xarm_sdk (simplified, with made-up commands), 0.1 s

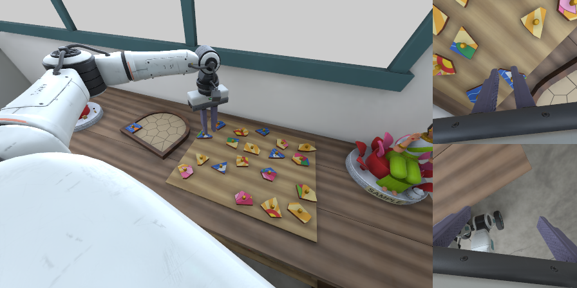R 320 -366 184, 0 0 -100, -42 -91 0, 128. L 504 344 72, 0 1 -100, -88 47 1, 24. Base. Head 36 47. Camera 135 46 495, 55 40 -73, 58 -81 0
right.set_servo_cartesian([320.5, -365.6, 184.4, 180.0, 0.0, -25.1])
right.set_gripper_position(850)
left.set_servo_cartesian([503.9, 344.2, 72.2, 179.7, 0.3, -118.2])
left.set_gripper_position(160)
base.move(0.0, 0.0, 0.0)
head.move(35.6, 47.0)

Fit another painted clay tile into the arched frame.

right.set_servo_cartesian([320.4, -365.5, 184.4, 180.0, 0.0, -25.1])
left.set_servo_cartesian([524.5, 299.0, 67.6, 180.1, 0.0, -117.2])
base.move(-0.2, 0.0, 0.0)
head.move(35.5, 47.0)
